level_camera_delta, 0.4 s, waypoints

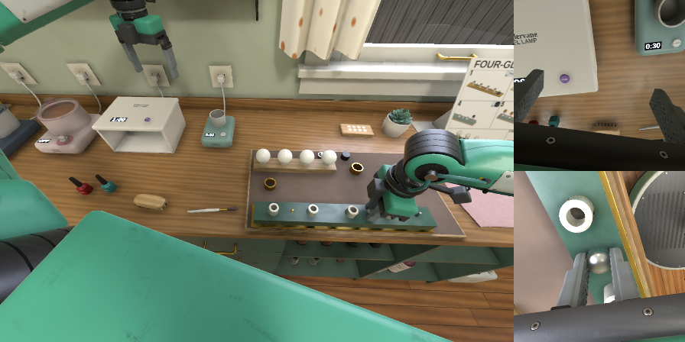R 292 448 216, 0 100 0, -23 0 -97, 22. L -282 249 550, 0 100 0, 95 0 -32, 110. Base. Camera 1368, 0 79 61, 100 0 0

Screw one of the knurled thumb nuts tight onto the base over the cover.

R500500500500500500511 L500501500 B500500500
